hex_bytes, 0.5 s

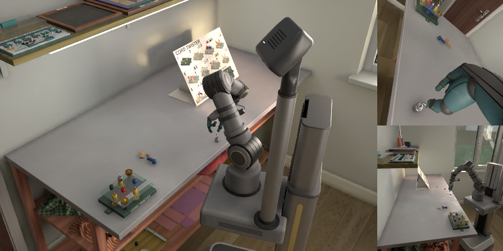R 122 1042 1483, 1 100 0, -98 1 -21, 11, tips 13 23 105, 13 56 105, 5 36 62. Base. Camera 1110, 0 57 82, 100 0 0

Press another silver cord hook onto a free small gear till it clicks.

7F37E284A7FB800836DDC800800800800800800800800800800800800
